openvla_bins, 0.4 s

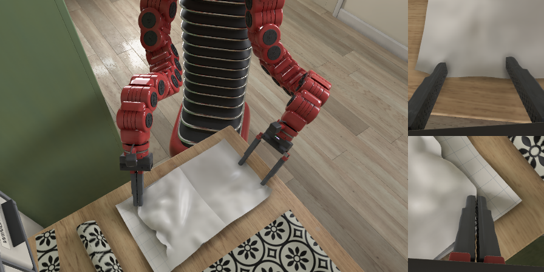R -183 182 805, -2 96 27, -100 -3 1, 2. L 149 107 876, -56 79 25, -68 -61 42, 80. Camera 1595, 0 -57 -82

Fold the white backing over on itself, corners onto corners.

117 127 133 128 124 127 0 128 128 128 128 128 128 255
